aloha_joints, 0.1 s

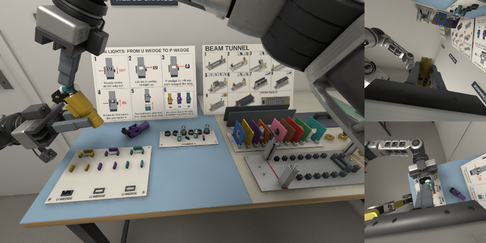R joints 114 -4 -83 62 -62 74 -17, 440 181 285, 4 52 -85, 100 -6 1, 0. L joints 43 60 -43 93 164 -68 92, 441 174 191, -1 -99 11, 100 -1 0, 28. Torso joints 368. Base. Camera 127 -10 396, 80 -9 -59, -11 -99 0
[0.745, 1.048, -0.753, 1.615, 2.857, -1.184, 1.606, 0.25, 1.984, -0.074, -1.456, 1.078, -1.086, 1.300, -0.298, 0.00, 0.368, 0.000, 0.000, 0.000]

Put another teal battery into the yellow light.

[0.745, 1.048, -0.750, 1.615, 2.863, -1.184, 1.603, 0.00, 1.973, -0.051, -1.463, 1.113, -1.092, 1.292, -0.291, 0.00, 0.368, 0.000, 0.000, 0.000]
